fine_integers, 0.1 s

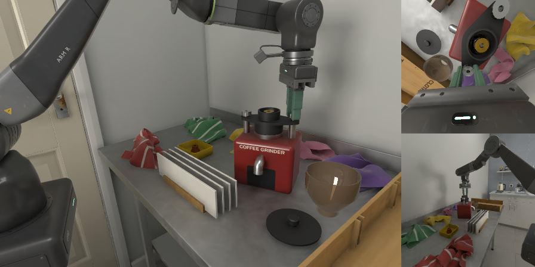R 735 -71 207, 0 0 -100, 35 94 0, 25. Base. Camera 306 -564 396, 31 88 -35, 93 -36 -7
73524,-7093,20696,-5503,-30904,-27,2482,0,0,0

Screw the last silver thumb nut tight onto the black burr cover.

73533,-7127,20615,-12881,-28680,83,1561,10,0,0
